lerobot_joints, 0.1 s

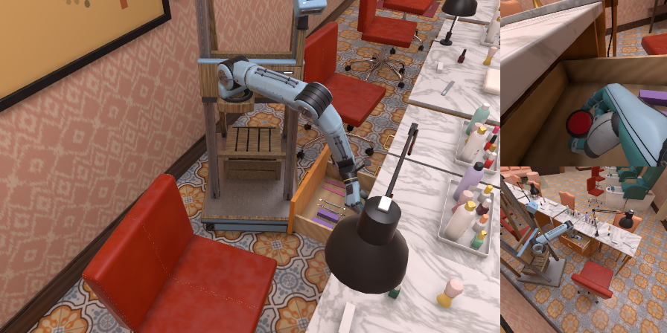R joints -42 77 27 98 43 -68 33, 653 501 60, 34 66 -67, 89 -46 0, 31, tips 15 13 124, 15 73 125, 6 45 63, -10 42 56, -22 41 51. Torso joints 523. Camera 1592 71 1201, -72 -4 -69, -4 100 -1
{"j1.pos": -42.0, "j2.pos": 76.7, "j3.pos": 26.9, "j4.pos": 97.9, "j5.pos": 42.7, "j6.pos": -67.9, "j7.pos": 33.4, "grip.pos": 32, "thumb_x.pos": 14.8, "thumb_y.pos": 13.2, "thumb_z.pos": 124.3, "index_x.pos": 15.4, "index_y.pos": 73.4, "index_z.pos": 125.3, "middle_x.pos": 6.2, "middle_y.pos": 44.8, "middle_z.pos": 63.0, "ring_x.pos": -9.9, "ring_y.pos": 42.4, "ring_z.pos": 56.0, "little_x.pos": -21.7, "little_y.pos": 41.4, "little_z.pos": 51.2, "t1.pos": 523.2}

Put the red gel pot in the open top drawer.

{"j1.pos": -42.8, "j2.pos": 80.7, "j3.pos": 26.0, "j4.pos": 93.9, "j5.pos": 41.3, "j6.pos": -67.5, "j7.pos": 33.9, "grip.pos": 16, "thumb_x.pos": 16.0, "thumb_y.pos": 34.5, "thumb_z.pos": 120.4, "index_x.pos": 17.0, "index_y.pos": 52.3, "index_z.pos": 120.2, "middle_x.pos": 6.2, "middle_y.pos": 44.3, "middle_z.pos": 63.1, "ring_x.pos": -10.0, "ring_y.pos": 42.6, "ring_z.pos": 55.7, "little_x.pos": -21.0, "little_y.pos": 40.6, "little_z.pos": 52.0, "t1.pos": 523.2}
